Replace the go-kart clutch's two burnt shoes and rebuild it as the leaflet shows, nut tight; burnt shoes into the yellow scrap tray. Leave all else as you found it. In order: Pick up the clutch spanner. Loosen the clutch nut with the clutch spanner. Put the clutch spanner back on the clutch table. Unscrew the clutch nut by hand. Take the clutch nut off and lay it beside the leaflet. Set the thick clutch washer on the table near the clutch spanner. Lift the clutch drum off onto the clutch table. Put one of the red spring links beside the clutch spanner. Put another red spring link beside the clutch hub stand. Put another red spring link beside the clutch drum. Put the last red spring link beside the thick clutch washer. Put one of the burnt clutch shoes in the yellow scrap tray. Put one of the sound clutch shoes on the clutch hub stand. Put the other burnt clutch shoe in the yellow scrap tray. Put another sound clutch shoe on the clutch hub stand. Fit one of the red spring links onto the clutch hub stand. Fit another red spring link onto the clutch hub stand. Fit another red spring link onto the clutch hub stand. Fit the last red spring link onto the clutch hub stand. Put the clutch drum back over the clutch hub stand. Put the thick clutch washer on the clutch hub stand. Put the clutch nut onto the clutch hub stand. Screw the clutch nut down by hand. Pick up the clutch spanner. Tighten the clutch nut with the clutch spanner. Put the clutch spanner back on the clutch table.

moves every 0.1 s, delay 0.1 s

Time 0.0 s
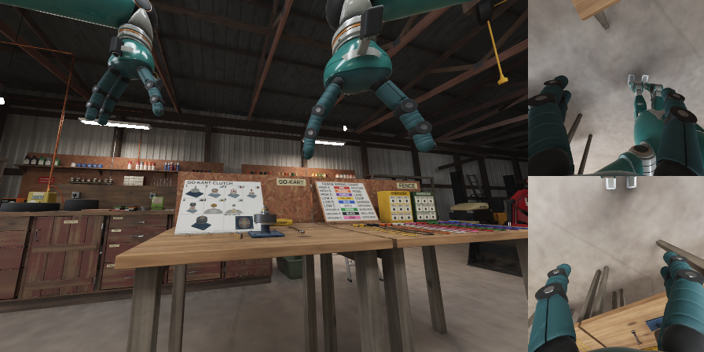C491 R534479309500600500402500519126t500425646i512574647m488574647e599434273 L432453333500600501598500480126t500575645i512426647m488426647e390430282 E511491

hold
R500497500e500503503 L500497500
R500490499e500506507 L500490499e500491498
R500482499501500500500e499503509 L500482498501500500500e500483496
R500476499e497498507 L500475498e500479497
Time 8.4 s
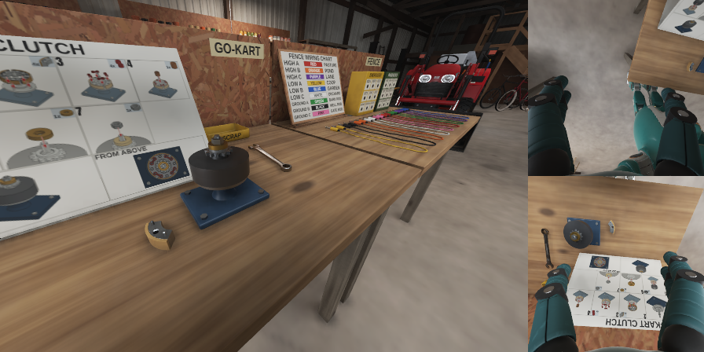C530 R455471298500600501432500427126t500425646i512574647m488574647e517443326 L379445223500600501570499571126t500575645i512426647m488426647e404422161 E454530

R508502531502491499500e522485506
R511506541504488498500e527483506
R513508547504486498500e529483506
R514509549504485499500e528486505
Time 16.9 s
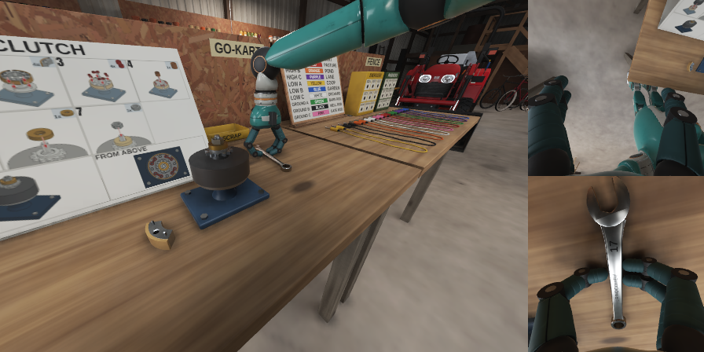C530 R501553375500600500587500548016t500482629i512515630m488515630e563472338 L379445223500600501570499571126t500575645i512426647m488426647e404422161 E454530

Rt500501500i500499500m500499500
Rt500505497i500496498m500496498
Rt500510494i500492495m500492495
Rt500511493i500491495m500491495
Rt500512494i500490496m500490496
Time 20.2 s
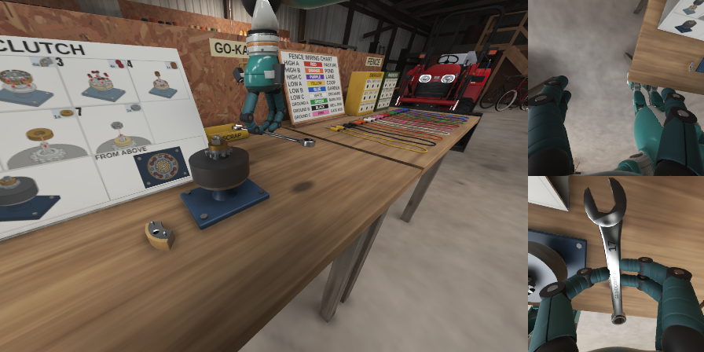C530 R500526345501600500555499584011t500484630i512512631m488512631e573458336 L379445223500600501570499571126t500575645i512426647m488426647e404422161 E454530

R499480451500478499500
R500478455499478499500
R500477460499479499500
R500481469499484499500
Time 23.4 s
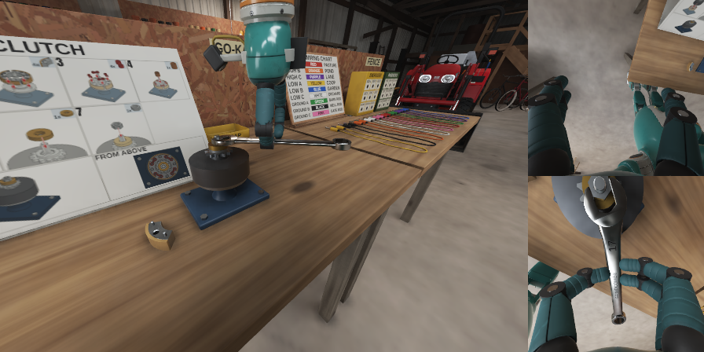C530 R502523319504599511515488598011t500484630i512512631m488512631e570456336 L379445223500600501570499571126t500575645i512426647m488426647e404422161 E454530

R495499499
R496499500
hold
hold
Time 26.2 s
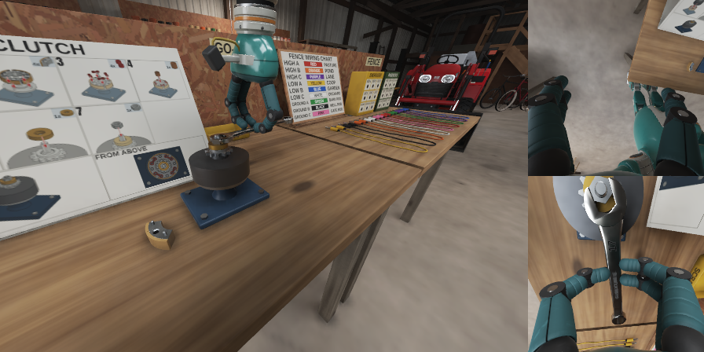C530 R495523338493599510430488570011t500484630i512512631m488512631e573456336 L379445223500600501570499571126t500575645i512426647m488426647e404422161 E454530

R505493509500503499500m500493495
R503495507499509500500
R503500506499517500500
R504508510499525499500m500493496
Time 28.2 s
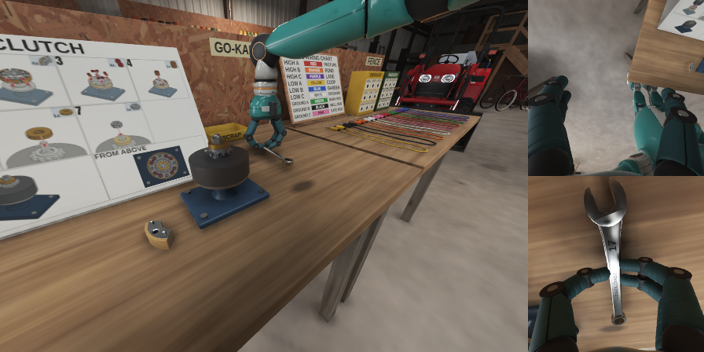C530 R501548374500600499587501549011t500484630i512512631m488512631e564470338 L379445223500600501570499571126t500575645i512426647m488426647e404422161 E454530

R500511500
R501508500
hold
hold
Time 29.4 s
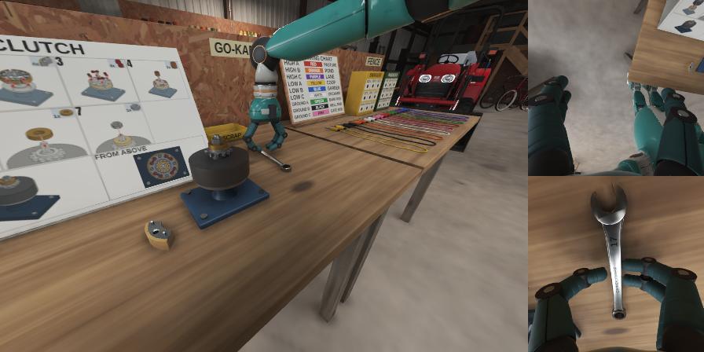C530 R500546372500600500587501549022t500479630i512518631m488518630e565469338 L379445223500600501570499571126t500575645i512426647m488426647e404422161 E454530

R487472472500496500500
R484470467500492500500
R482471464500489499500
R481472462500488499500
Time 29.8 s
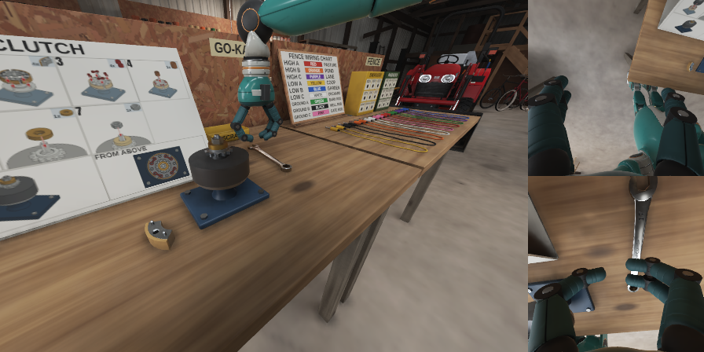C530 R494533358500600501582500558024t500478630i512520631m488520630e565463338 L379445223500600501570499571126t500575645i512426647m488426647e404422161 E454530

R481475461499487500500
R481477460499487500500e489489500
R482480458499487500500
R484481457500487500500
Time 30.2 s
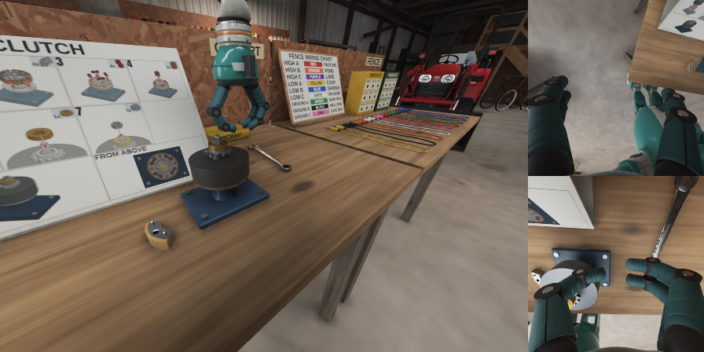C530 R486523340500600500569500573024t500478630i512520631m488520630e561459338 L379445223500600501570499571126t500575645i512426647m488426647e404422161 E454530

R486485457500490500500
R488488460499493500500
R491494469499496499500
R495499479
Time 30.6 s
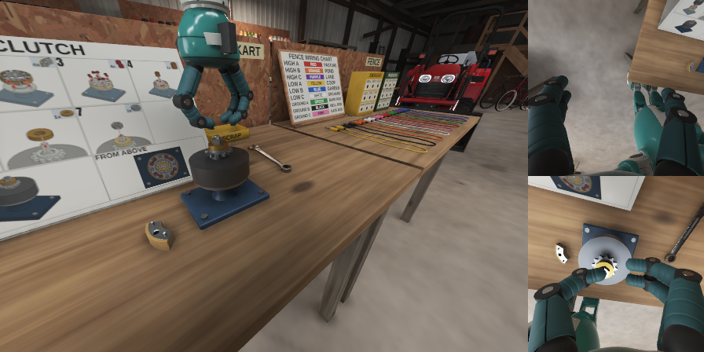C530 R481518323500600501560499580024t500478630i512520631m488520630e554458338 L379445223500600501570499571126t500575645i512426647m488426647e404422161 E454530

R498502489
hold
hold
hold
R499506500500499501500
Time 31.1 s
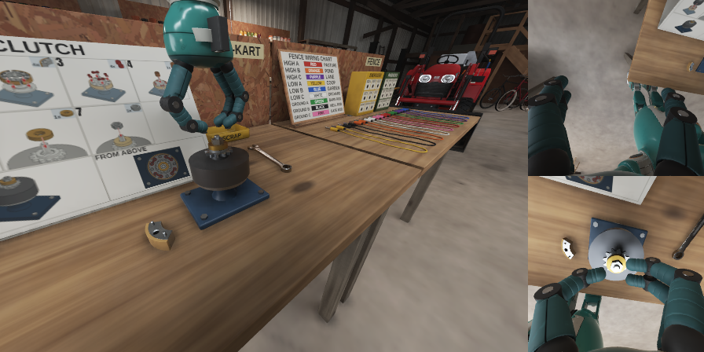C530 R480519321501600500560499580024t500478630i512520631m488520630e553458338 L379445223500600501570499571126t500575645i512426647m488426647e404422161 E454530

R499512501500498501500
R500513501
R500510500
R500506499
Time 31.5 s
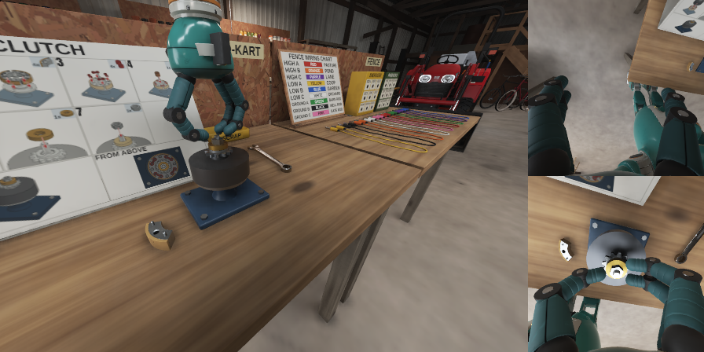C530 R480523321500600500558500581024t500478630i512520631m488520630e553461338 L379445223500600501570499571126t500575645i512426647m488426647e404422161 E454530

hold
hold
Rt500506500i500496500m500496500
Rt500507500i500495500m500495500
Ri500495500m500495500
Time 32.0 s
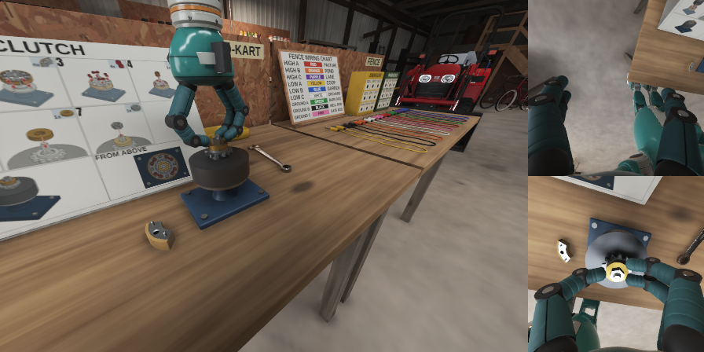C530 R480524321500600500558500581020t500481630i512518631m488518630e553461338 L379445223500600501570499571126t500575645i512426647m488426647e404422161 E454530

Rt500503500i500495500m500495500
Rt500502500i500495500m500495500
Rt500499499i500499499m500499499
Rt500502497i500498498m500497498
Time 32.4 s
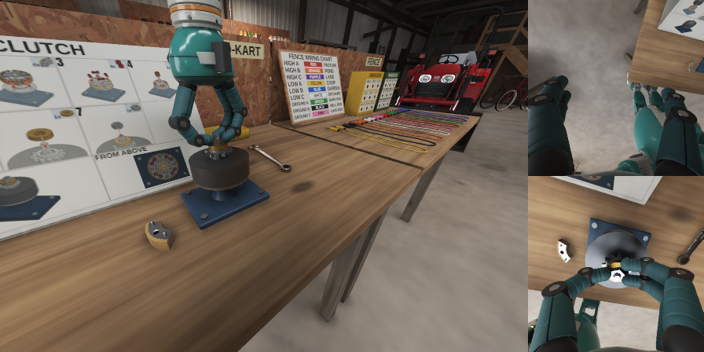C530 R480524321500600500558500581012t500485629i512513630m488515631e553461338 L379445223500600501570499571126t500575645i512426647m488426647e404422161 E454530

Rt500506495i500496497m500494496
R500500500500498500500t500507496i500495497
R499500500500493500500t500508496i500495498m500492496
R499499500500486500500t500506497i500497500m500492497
R499499500500474500500t500503499i500501502m500494498e499497500
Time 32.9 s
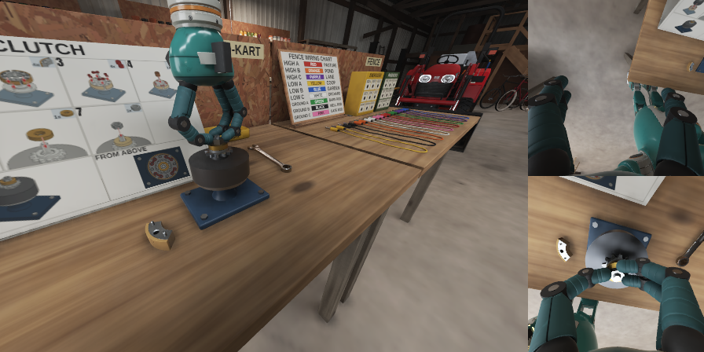C530 R480524320500600500552500585008t500486629i512507627m488515631e553461338 L379445223500600501570499571126t500575645i512426647m488426647e404422161 E454530

R499500499500462500500t500504498i500501501m500493497
R499500499499453500500
R499500498499447500500t500506497i500499499m500492496
R500500498500444500500
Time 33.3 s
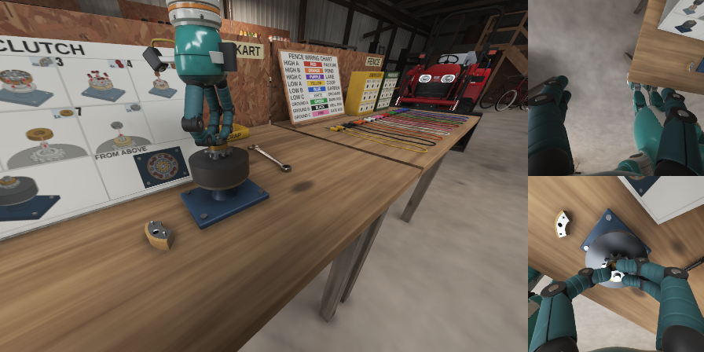C530 R480524320500600499495501600008t500486629i512508628m488514631e552461339 L379445223500600501570499571126t500575645i512426647m488426647e404422161 E454530

R500500497500442500500e499499500
R501500498500442500500i500499500
R501500498500444500500t500506498
R501500498500444499500i500500501
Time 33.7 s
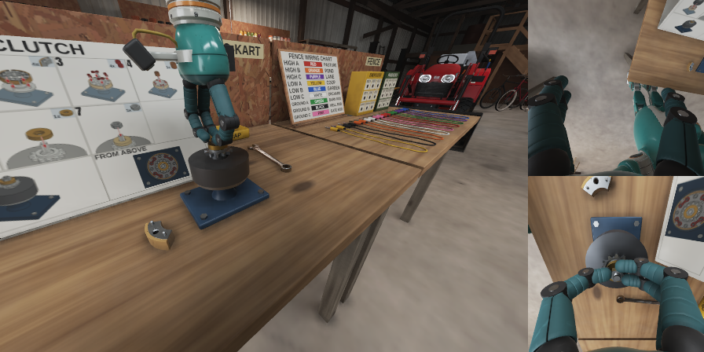C530 R480524319500600500421500561008t500486629i512507628m488515631e553461339 L379445223500600501570499571126t500575645i512426647m488426647e404422161 E454530

R501500499499443499500t500505498
R502501499499442500500m500492497e502499500
R502501499500444500500m500493497
R502501500500443500500t500504498i500501500
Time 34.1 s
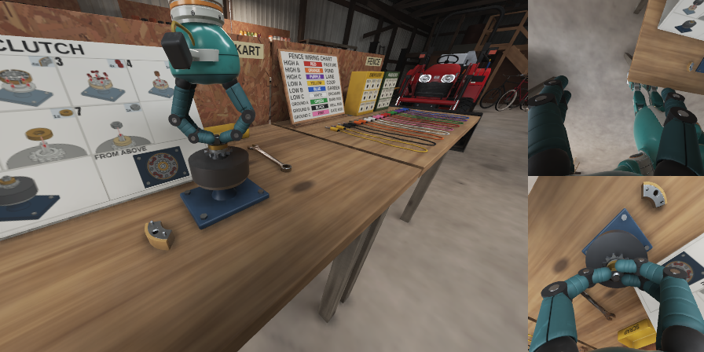C530 R481523319500600500402500479008t500486630i512507629m488514631e553461339 L379445223500600501570499571126t500575645i512426647m488426647e404422161 E454530

R502501500499444499500m500494497
R502501501499443499500
R502501501500443500500t500504498e502499500
R501501502500444500500
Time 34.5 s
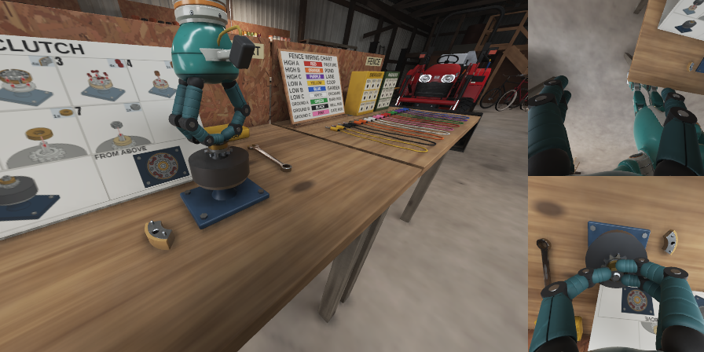C530 R482523319500600500451500413008t500485630i512508629m488514631e555462339 L379445223500600501570499571126t500575645i512426647m488426647e404422161 E454530

R501501502500444499500
R500501502500443499500
R499501502499442499500
R499501502499444500500e500499499
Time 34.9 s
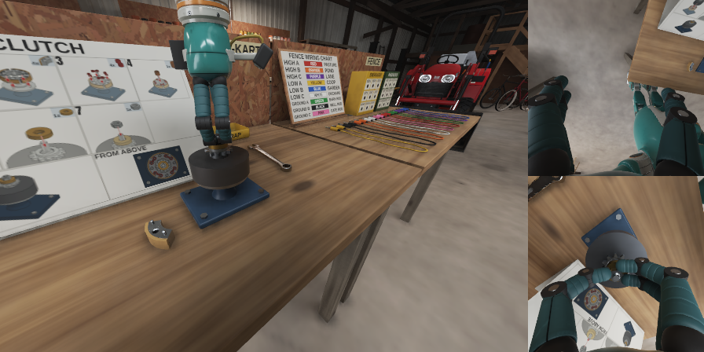C530 R482523321500600501535501406008t500485630i512508629m488514631e555463339 L379445223500600501570499571126t500575645i512426647m488426647e404422161 E454530

R499501502500444500500
R498501501500443500500
R498501501500446499500
R498501501500455500500
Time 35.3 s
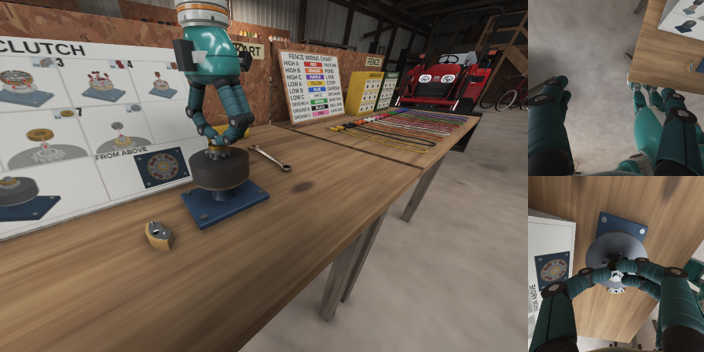C530 R481524321500600500593500464008t500485630i512508629m488514631e554463339 L379446223500600501570499571126t500575645i512426647m488426647e404422161 E454530

R499501500500468500500
R500501500500483500500
R500501500
hold
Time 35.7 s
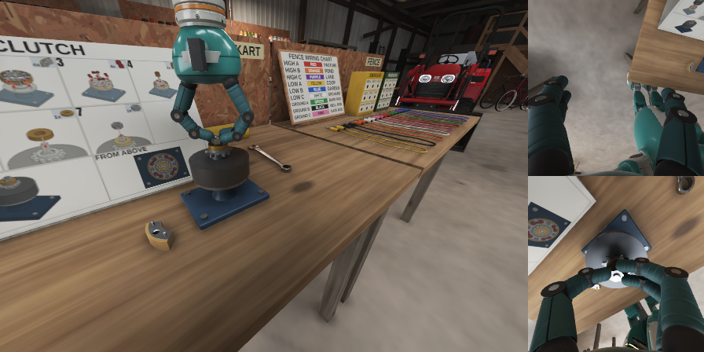C530 R481524321500600500600500503008t500486630i512508629m488514631e554464339 L379445223500600501570499571126t500575645i512426647m488426647e404422161 E454530

Rm500493497
Rm500495497
Rt500501499m500498499
R500501500500502500500t500499500i500501500m500501500
R501501500500506500500t500497500i500502500m500502500
R501501500500513500500t500496500i500504500m500504500
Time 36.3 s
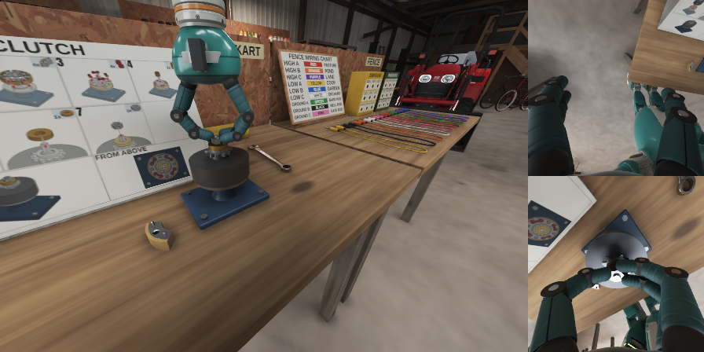C530 R481524321500600500600500501010t500485629i512508629m488515631e554464339 L379445223500600501570499571126t500575645i512426647m488426647e404422161 E454530

R501501500500524500500t500495500i500505500m500505500e501496500
R501500500500535500500t500495500i500509501
R502500499500545500500t500497500m500503500
R503501499500552500500i500506501
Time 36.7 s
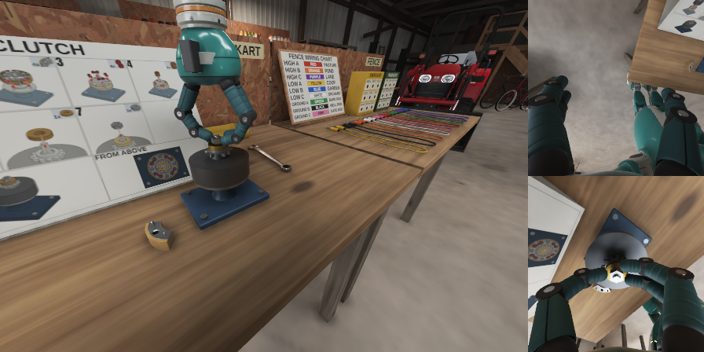C530 R481524321500600500591500459021t500479629i512516629m488519631e554463339 L379445223500600501570499571126t500575645i512426647m488426647e404422161 E454530

R503501498500555500500i500503501
R502500498500555500500e501497500
R501500498501555500500
R500500497501556500500
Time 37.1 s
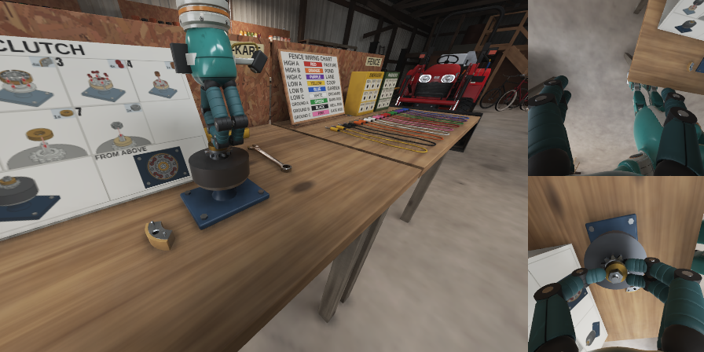C530 R483524321500600500533500405024t500478629i512519630m488520631e555462339 L379445223500600501570499571126t500575645i512426647m488426647e404422161 E454530

R499500497500556500500
R499500497500556500500
R499500497500556500500m500499500e499497500
R498500498500554501500
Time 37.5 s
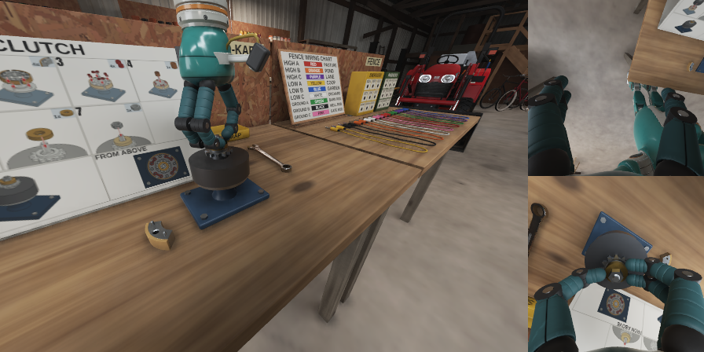C530 R482524319501600500451500413024t500478629i512520630m488521631e554462339 L379445223500600501570499571126t500575645i512426647m488426647e404422161 E454530

R498499499501555501500
R498500499500556500500
R497500499500555500500
R497501500500556500500e497497500
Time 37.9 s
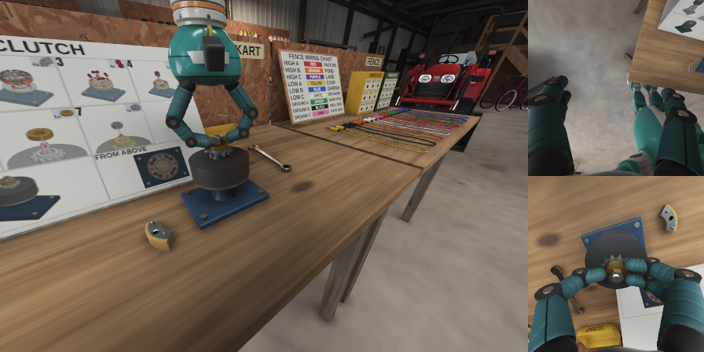C530 R481524319500600500402500479024t500478629i512520630m488520631e553463339 L379445223500600501570499571126t500575645i512426647m488426647e404422161 E454530

R497500500500555500500
R498500501500556500500
R497500502501556501500
R498500502501556500500
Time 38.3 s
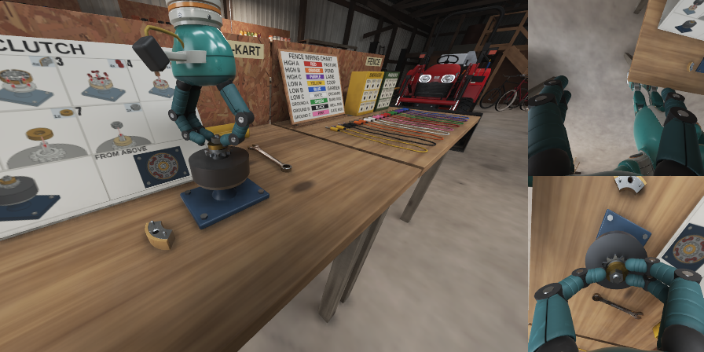C530 R480524319500600500419500559024t500478629i512520630m488520631e552462339 L379445223500600501570499571126t500575645i512426647m488426647e404422161 E454530

R498500502500555500500e499497500
R499500502500555501500
R500500503500555501500
R501500503500553500500
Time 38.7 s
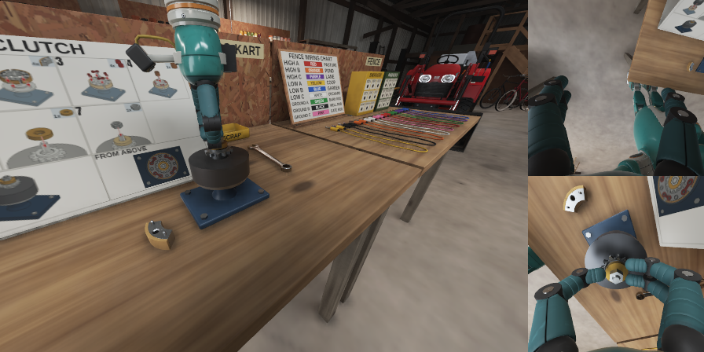C530 R479524320499600500489500599024t500478629i512520630m488520631e552461339 L379445223500600501570499571126t500575645i512426647m488426647e404422161 E454530

R500500502500544500500
R500500501500531500500
R500500501500517500500
hold
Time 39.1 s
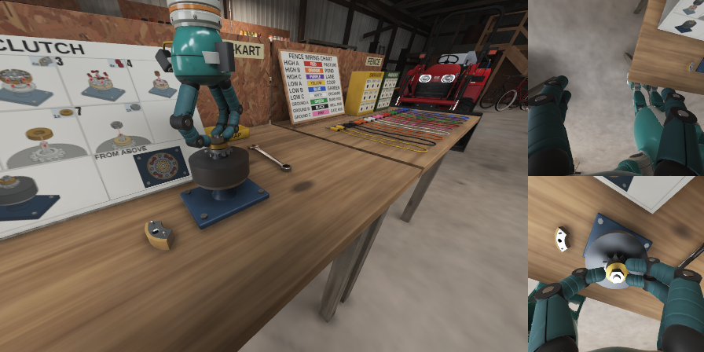C530 R480524321500600500546501589024t500478629i512520630m488520631e553461339 L379445223500600501570499571126t500575645i512426647m488426647e404422161 E454530

R500500500
hold
Rt500504500i500496500m500496500
Rt500505500i500495500m500495500
Rm500498500
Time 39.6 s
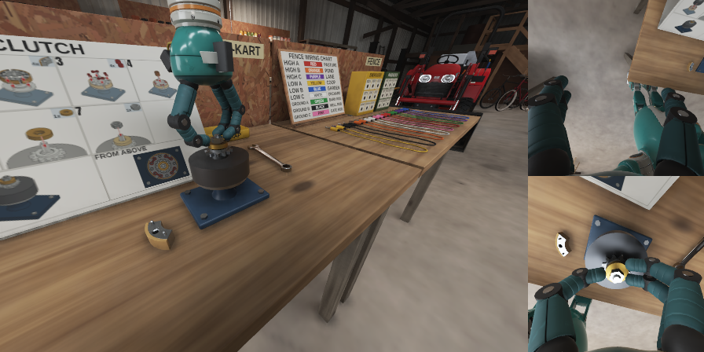C530 R480524321500600500547501588021t500480629i512518630m488518631e553461339 L379445223500600501570499571126t500575645i512426647m488426647e404422161 E454530

Rt500499500i500495500m500501500
Rt500500499i500500501m500499499
Rt500503498i500498499m500496498
Rt500508496i500496497m500493497
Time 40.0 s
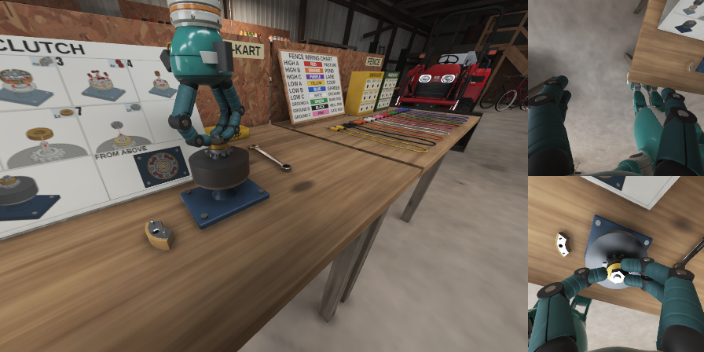C530 R480524321500600500547501588017t500481630i512514631m488516630e553461339 L379445223500600501570499571126t500575645i512426647m488426647e404422161 E454530

Rt500510495i500494496m500492497
hold
Ri500497499m500491497
Rt500509495i500498500
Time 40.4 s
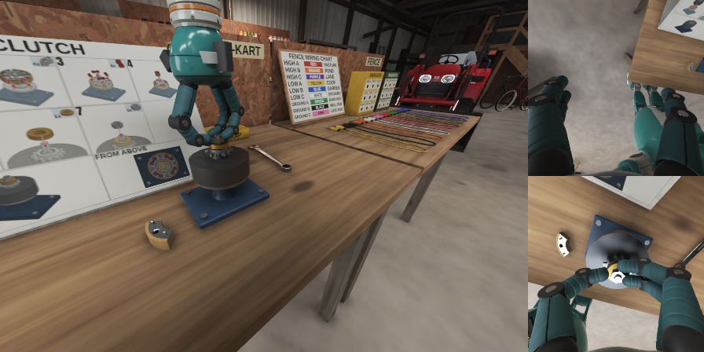C530 R480524320500600499547501588012t500482629i512509627m488515630e553461339 L379445223500600501570499571126t500575645i512426647m488426647e404422161 E454530

hold
Rm500491496
Ri500499500
Rt500509495
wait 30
